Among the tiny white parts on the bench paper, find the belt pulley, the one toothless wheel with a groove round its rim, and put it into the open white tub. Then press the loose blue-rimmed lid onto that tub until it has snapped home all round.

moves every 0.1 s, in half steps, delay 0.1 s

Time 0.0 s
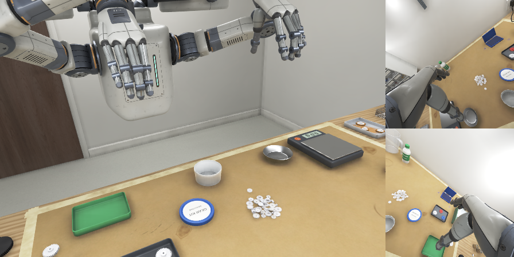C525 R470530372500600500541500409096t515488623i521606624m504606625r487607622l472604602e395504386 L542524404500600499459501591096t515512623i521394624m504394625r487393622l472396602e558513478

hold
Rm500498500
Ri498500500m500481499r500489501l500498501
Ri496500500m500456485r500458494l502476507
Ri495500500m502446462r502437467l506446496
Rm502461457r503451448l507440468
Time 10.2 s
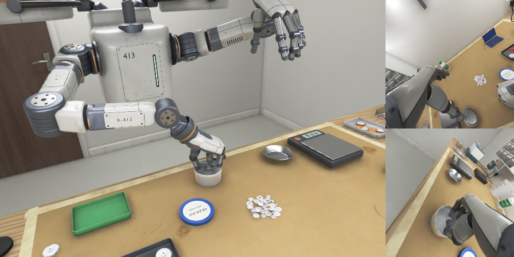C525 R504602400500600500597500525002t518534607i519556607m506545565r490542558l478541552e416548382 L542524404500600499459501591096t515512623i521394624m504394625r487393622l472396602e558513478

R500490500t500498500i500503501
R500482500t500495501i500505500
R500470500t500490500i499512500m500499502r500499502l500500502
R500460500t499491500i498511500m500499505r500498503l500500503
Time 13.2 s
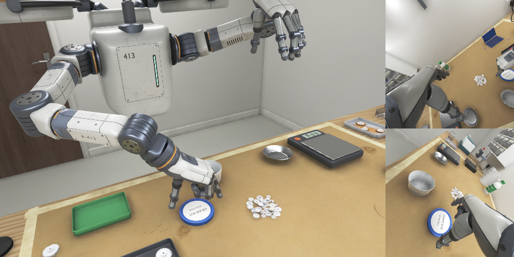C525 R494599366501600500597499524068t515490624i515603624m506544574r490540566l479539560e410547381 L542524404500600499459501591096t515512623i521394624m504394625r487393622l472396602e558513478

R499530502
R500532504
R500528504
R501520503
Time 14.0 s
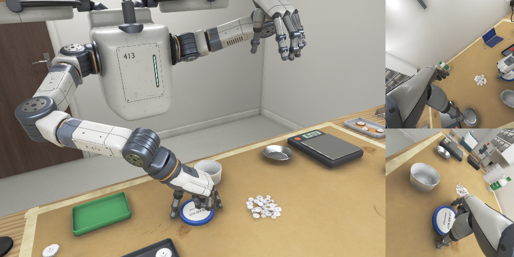C525 R494607367500600500597500523068t515490624i515603624m506544574r490540566l479539560e411550383 L542524404500600499459501591096t515512623i521394624m504394625r487393622l472396602e558513478

R500502500
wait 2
Rt500512500i500485499
Rt500512501i500484497
Rt500511499i500486494
Rt500509501i500491502
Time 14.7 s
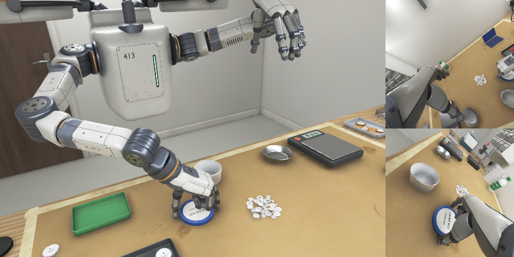C525 R494607367500600500597500523056t515497624i515592622m506544574r490540566l479539560e411551383 L542524404500600499459501591096t515512623i521394624m504394625r487393622l472396602e558513478

Rt500520502i501480503m500500498r500500498l500500498
Rt501532501i503468500m500500497r500500497
R500496500t502536499i504464496m500500497l501500497
R498486499t502537498i504464493m500500497r500500497
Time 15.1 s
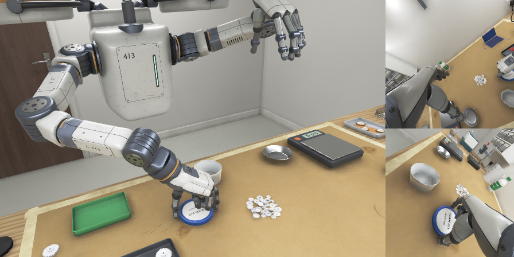C525 R495607367500600500597500523055t515498625i515591624m506544572r490540564l479539558e411550383 L542524404500600499459501591096t515512623i521394624m504394625r487393622l472396602e558513478

R500468500m500500497r500500497l501501497
R502450501m500500497r500500497
R504436511i502466494m500500497r500500497l500500498
R507428527500498500500t502537498m500500497r500500497l500500498
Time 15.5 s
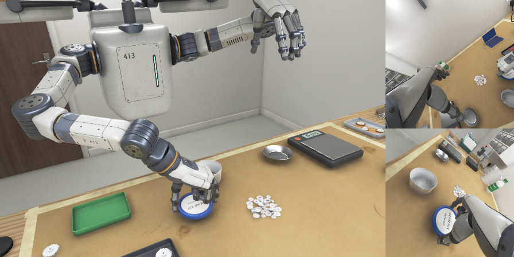C525 R494601367500600500597500523055t515497624i516590623m506544568r490540561l479540555e410548382 L542524404500600499459501591096t515512623i521394624m504394625r487393622l472396602e558513478

R513438548
R519458570m500500497r500501498l500501498e500474496
R521482584e508482497
R521496589e512490499
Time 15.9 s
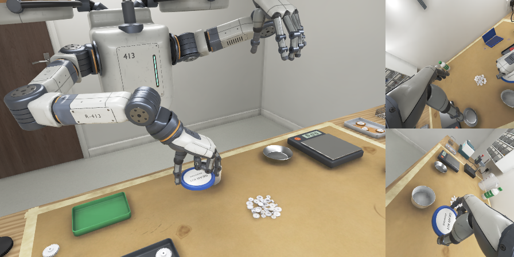C525 R497588377500600499597500524055t516497624i515590623m507544565r491540558l479540553e409542380 L542524404500600499459501591096t515512623i521394624m504394625r487393622l472396602e558513478

R521502584m500501499r499501499l500501499
R517502569503500499500
R513502554
R509500537t501537498r500502499
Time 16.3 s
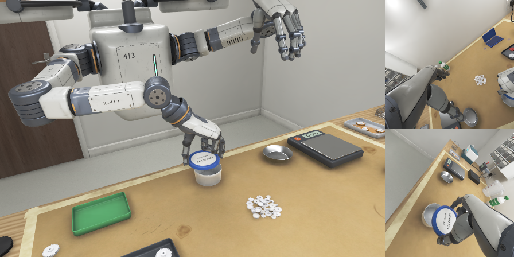C525 R502588396500600500597500524055t516497624i515590623m506545563r490542556l478542551e413541380 L542524404500600499459501591096t515512623i521394624m504394625r487393622l472396602e558513478

R505500522
R502500510
hold
hold
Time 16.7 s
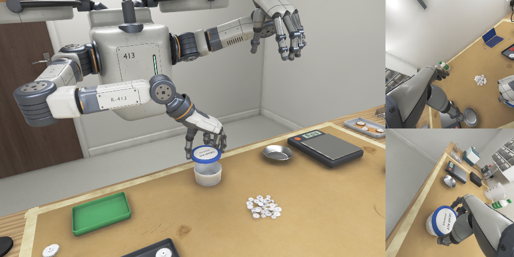C525 R503588400500600500597500524055t516497624i515590623m506545563r490543556l478542551e414541380 L542524404500600499459501591096t515512623i521394624m504394625r487393622l472396602e558513478

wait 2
R503516499
R503530497
R505540498
R503538497497498501500
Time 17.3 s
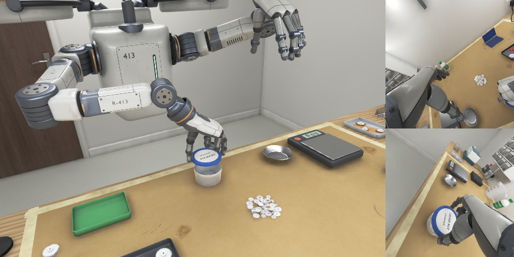C525 R503591400500600500597500524055t516497624i515590623m507545563r490543556l478542551e415542381 L542524404500600499459501591096t515512623i521394624m504394625r487393622l472396602e558513478

R502528501
R500518500
R500514500
R500514500
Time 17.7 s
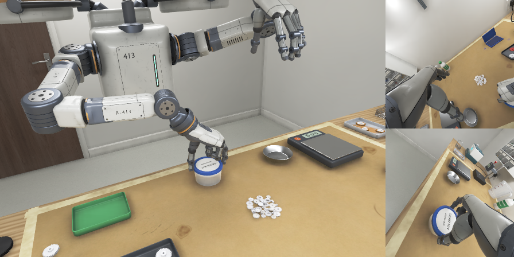C525 R504598400499600499597501525055t516497624i515590623m506545563r490543556l478542551e416546382 L542524404500600499459501591096t515512623i521394624m504394625r487393622l472396602e558513478

R500514500
R500516500
R500516500
R498520499t500537499
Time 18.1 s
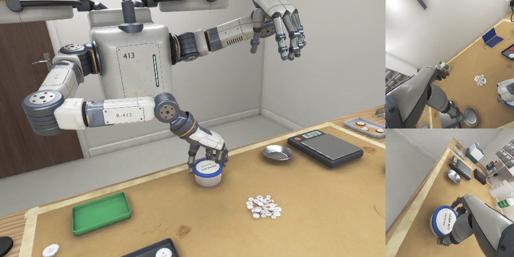C525 R504599400500600499597501525056t515496624i515589623m506545563r490543556l478542551e416547382 L542524404500600499459501591096t515512623i521394624m504394625r487393622l472396602e558513478

R498524499
R498528499
Rt501538499i503467495
R496524498
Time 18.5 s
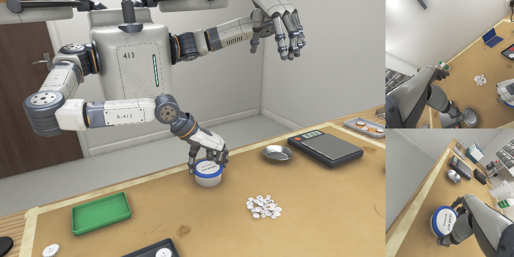C525 R504600400500600499597500525056t515495624i514588622m506545563r490543556l478542551e416547382 L542524404500600499459501591096t515512623i521394624m504394625r487393622l472396602e558513478

R496512498
R496502498
R496502498
hold
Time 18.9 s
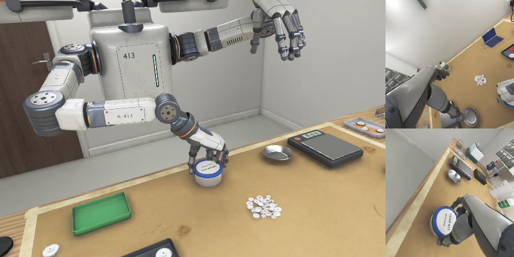C525 R504600400499600499597501525056t515496624i514589623m506545563r490543556l478542551e416547382 L542524404500600499459501591096t515512623i521394624m504394625r487393622l472396602e558513478

hold
hold
R500500500
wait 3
Rt501533500i503471496
Rt500513502i501488500
Rt500499500i500501501
Rt500497500i500503503
Rt500496500i500504502
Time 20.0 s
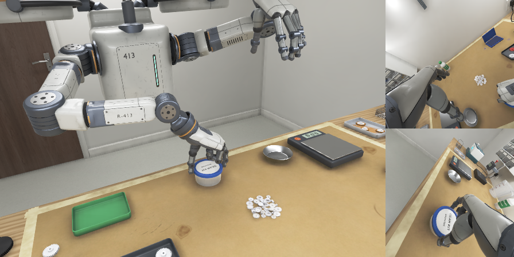C525 R504599400499600499597501525058t515494624i514590623m506545563r490543556l478542551e416547382 L542524404500600499459501591096t515512623i521394624m504394625r487393622l472396602e558513478

Rt500493499i500513500m500499504r500498504l500498502
Ri501511499m500500506l500499503
Rt501500500m500500506r500498507l501498505
Rt500502501m500500506l500500504
